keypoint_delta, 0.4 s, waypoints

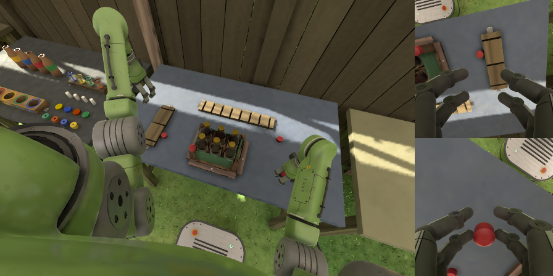R 331 722 245, 0 100 1, -97 1 -23, 26, tips 18 -21 147, 18 21 147, -18 23 147, -18 -22 147. L -255 502 502, 1 100 0, -86 0 52, 42, tips 19 29 147, 18 -29 147, -18 -29 147, -18 29 146. Base. Camera 814, 0 85 52, 100 0 0

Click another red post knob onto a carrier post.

R416456522502500504496500493t500500499i500500500m500497499r500504499 L500500500496500502503500498t500500500i500500500m500499500r500500500 B500500500
